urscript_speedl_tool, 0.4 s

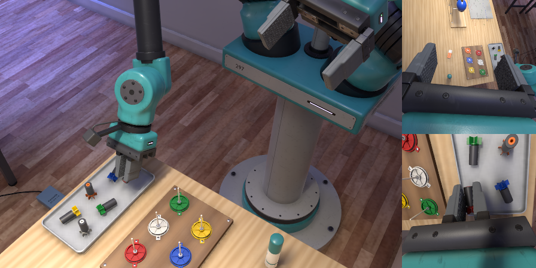R -163 700 553, -20 87 -45, -81 11 57, 15. L 120 296 418, -68 51 -53, -63 -3 78, 94. Camera 769, 0 72 69, 100 0 0

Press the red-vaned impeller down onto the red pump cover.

speedl(in_tool([0.064, -0.055, -0.022, -0.04, -0.16, 1.25]), a=5) # right
rq_move(255) # right
speedl(in_tool([0.000, 0.000, 0.000, 0.00, 0.00, 0.00]), a=5) # left
rq_move(0) # left
